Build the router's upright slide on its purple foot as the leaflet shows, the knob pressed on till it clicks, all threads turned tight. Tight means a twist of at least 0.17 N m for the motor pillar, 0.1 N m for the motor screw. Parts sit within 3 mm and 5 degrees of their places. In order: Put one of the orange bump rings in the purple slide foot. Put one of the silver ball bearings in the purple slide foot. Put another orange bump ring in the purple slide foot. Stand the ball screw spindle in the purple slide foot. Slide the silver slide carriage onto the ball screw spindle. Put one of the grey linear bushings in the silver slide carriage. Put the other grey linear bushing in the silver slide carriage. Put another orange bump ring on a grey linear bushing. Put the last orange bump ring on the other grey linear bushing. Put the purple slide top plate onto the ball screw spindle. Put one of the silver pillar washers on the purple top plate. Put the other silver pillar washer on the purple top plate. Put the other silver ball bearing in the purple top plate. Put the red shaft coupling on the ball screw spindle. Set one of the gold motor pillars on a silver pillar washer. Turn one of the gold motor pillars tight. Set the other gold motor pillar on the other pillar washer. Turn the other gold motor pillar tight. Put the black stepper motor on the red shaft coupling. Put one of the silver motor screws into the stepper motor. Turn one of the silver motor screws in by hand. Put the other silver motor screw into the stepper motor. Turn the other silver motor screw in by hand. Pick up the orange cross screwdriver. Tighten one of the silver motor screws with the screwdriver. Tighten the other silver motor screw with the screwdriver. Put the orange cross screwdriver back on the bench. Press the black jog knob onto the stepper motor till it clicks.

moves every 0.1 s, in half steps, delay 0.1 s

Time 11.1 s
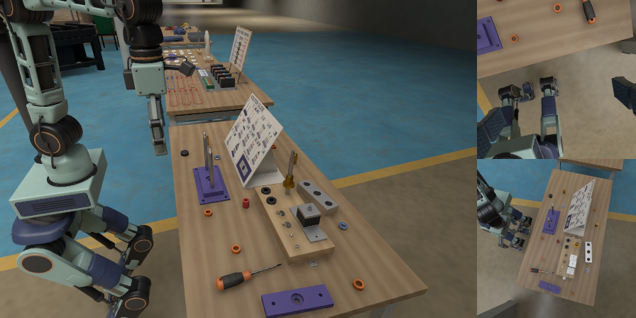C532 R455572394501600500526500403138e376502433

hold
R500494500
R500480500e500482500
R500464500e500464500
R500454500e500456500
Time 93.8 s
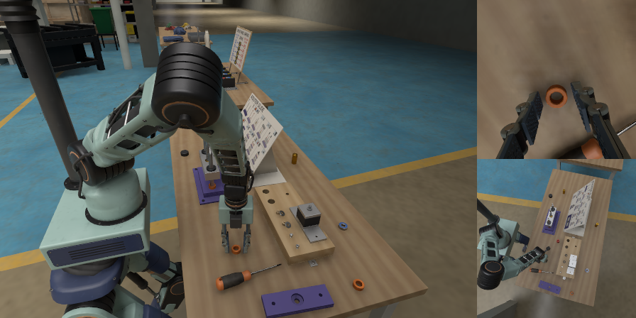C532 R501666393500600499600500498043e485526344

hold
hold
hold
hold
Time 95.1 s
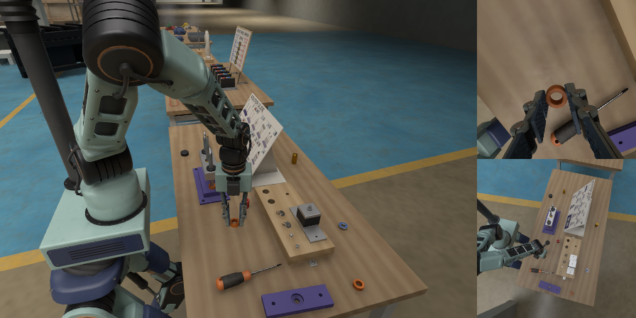C532 R500637398501600499600499498027e464508344

R476424571e477476524
R472434583
R467448592
R465458600
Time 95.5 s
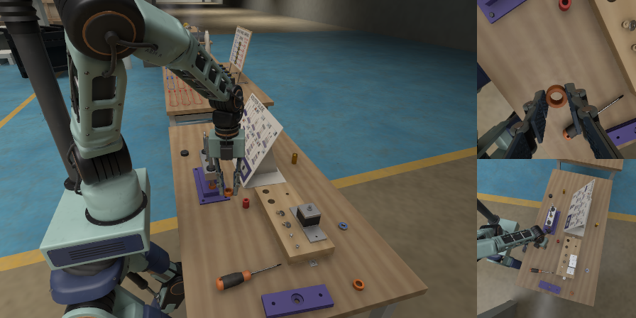C532 R495620413501600499600499498027e458502350

R465468604
R464476606
R465480604
R464480606e525498571
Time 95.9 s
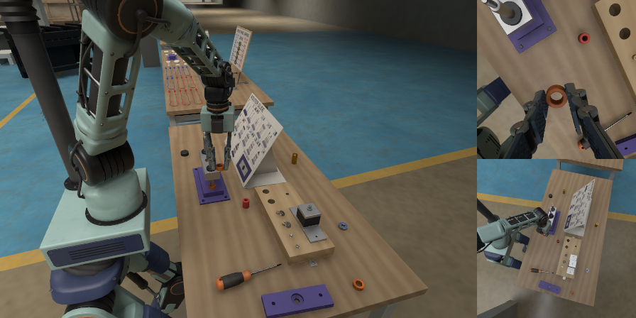C532 R487613435500600499600500499027e460498365

R462482605e527504570
R464486601e527508570
R473492581e523510558
R481498558e518510542
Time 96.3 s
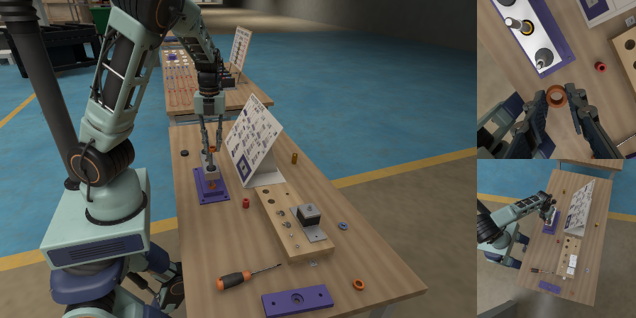C532 R480609457500600499600500499027e466499381

R490502531
hold
hold
hold
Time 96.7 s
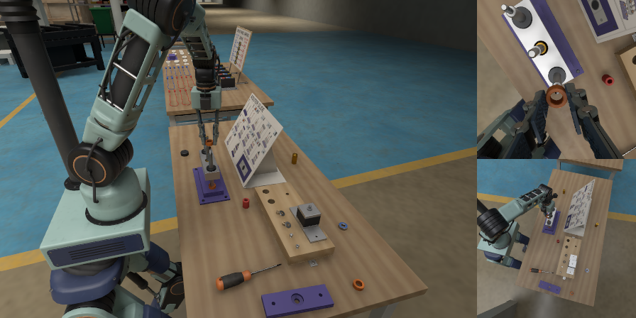C532 R477609466500600500600500499027e468500388

hold
hold
R500520500
R500542500
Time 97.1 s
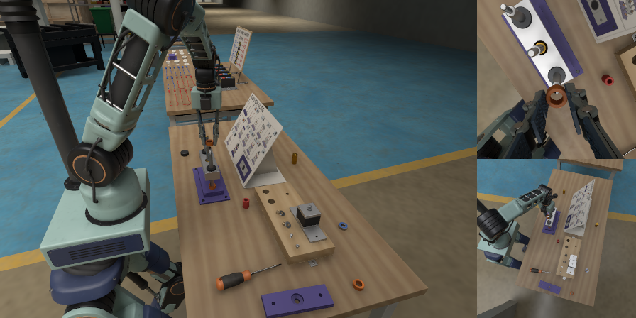C532 R477609465500600500600500499027e468500387

R500546500
R500536500501500498500
R500534500
R500536500
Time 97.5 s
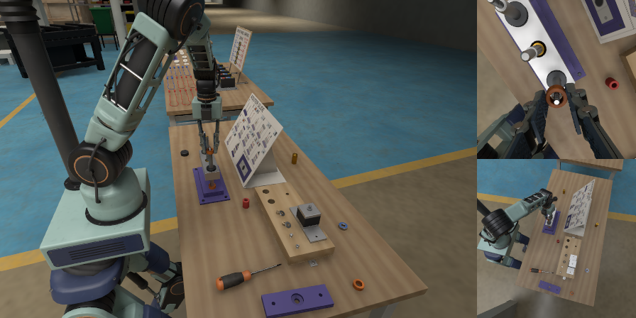C532 R477617465500600500600500499027e472503391

R500552500
R500566500e532526525
R500556500
R500538500
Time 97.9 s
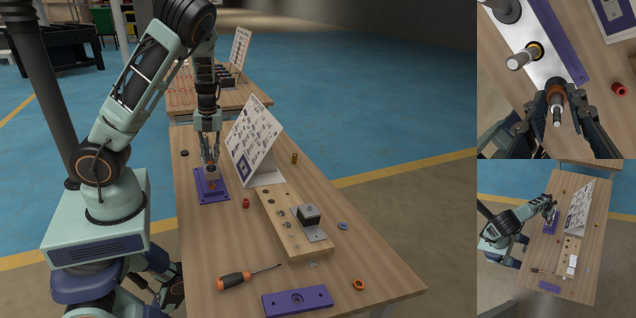C532 R477631465500600500600500499027e477507395

R500516500
hold
R500500500
hold
R500500500500500500512
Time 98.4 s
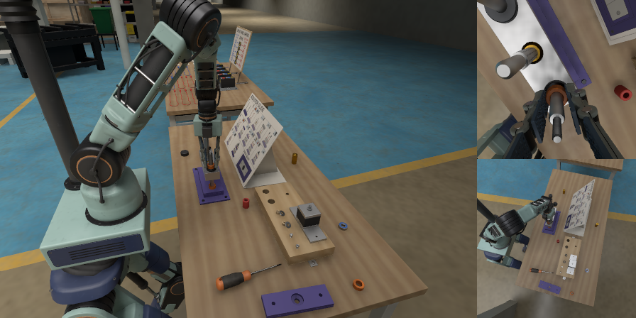C532 R477634465501600500600499499027e479509398

hold
hold
hold
hold
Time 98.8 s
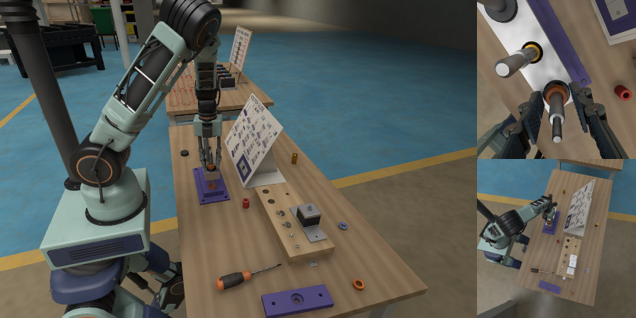C532 R477634465501600500600499499039e479509398

hold
R499490497
R499478493
R500476479
R501482462
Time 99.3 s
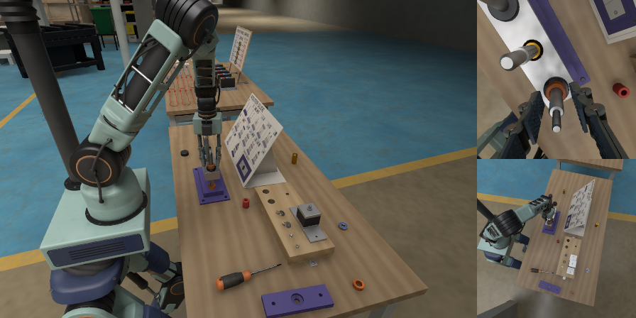C532 R477631464501600500600499499039e477507396

R503484437
R504486418e463472434
R518492409e468478430
R537500413e478490433
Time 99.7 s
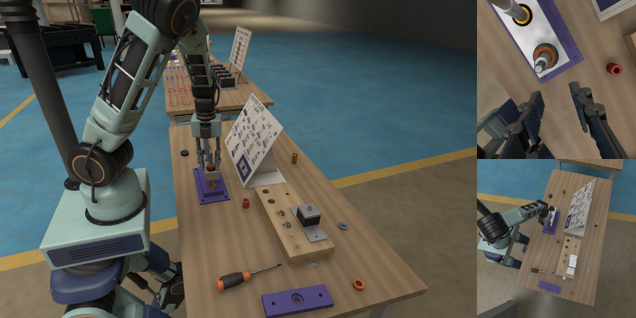C532 R478627450501600500600499499039e471501385

R555506421
R569510421499500502505
R577514424
R582516427498500499500
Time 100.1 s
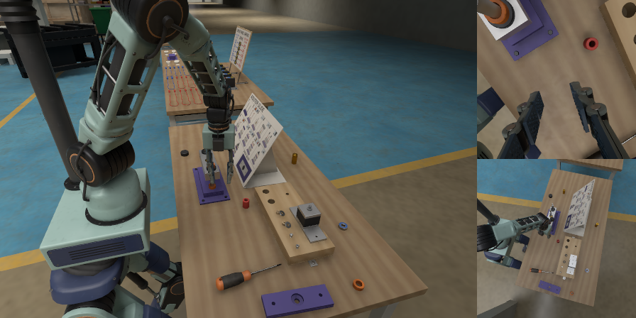C532 R490629432500600501600500499044e468501371

R584516430
R585516433e523528454
R586516436e528532454
R588516437e526534457
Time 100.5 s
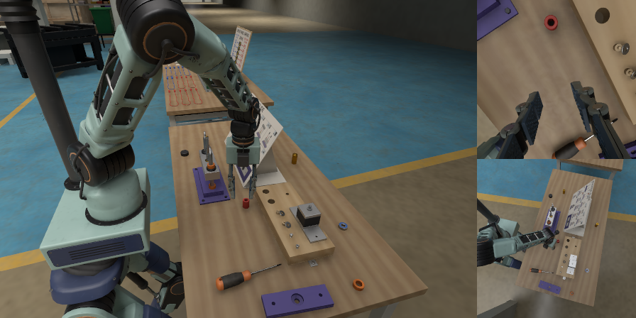C532 R508632417500600501600500499044e472506360

R588518437
R587518438
R589518439
R589518439
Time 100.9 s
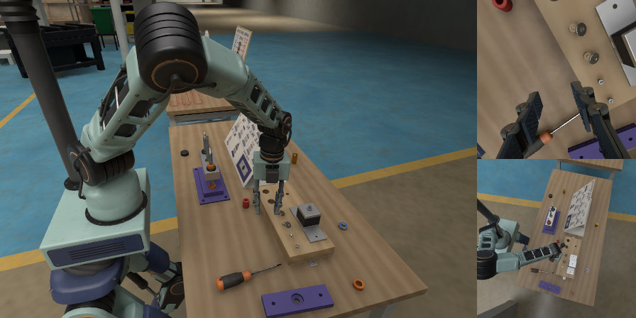C532 R527636403500600500600500499044e478515351

R590520440
R590520440e532550475
R588520441e530552478
R587520443e531552485
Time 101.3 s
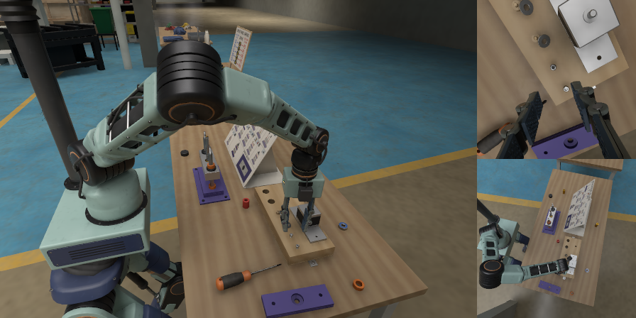C532 R546641389499600500600501499044e485525345

R589522442e534556489
R589524442
R589526442
R587528443
